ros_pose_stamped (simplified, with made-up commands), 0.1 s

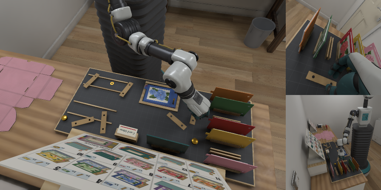R 579 -351 62, -2 4 -100, 99 12 -2, 19, tips 15 29 124, 24 64 125, 7 64 125, -10 40 66, -21 39 59. Base. Camera 621 -739 725, -34 41 -85, 80 60 -3
pose: {position: {x: 0.5793, y: -0.3509, z: 0.0624}, orientation: {x: -0.662, y: -0.749, z: -0.007, w: 0.021}}
gripper: {position: 0.0194}
thumb: {thumb_x: 0.0151, thumb_y: 0.0295, thumb_z: 0.1243}
index: {index_x: 0.0235, index_y: 0.0639, index_z: 0.1252}
middle: {middle_x: 0.0067, middle_y: 0.0639, middle_z: 0.1253}
ring: {ring_x: -0.0098, ring_y: 0.0405, ring_z: 0.0660}
little: {little_x: -0.0210, little_y: 0.0391, little_z: 0.0593}
base: {forward: 0.0000, left: 0.0000, turn_left: 0.000}

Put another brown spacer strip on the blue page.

pose: {position: {x: 0.5857, y: -0.3483, z: 0.0584}, orientation: {x: -0.646, y: -0.763, z: -0.006, w: -0.001}}
gripper: {position: 0.0195}
thumb: {thumb_x: 0.0153, thumb_y: 0.0299, thumb_z: 0.1243}
index: {index_x: 0.0235, index_y: 0.0640, index_z: 0.1252}
middle: {middle_x: 0.0067, middle_y: 0.0639, middle_z: 0.1252}
little: {little_x: -0.0207, little_y: 0.0391, little_z: 0.0594}
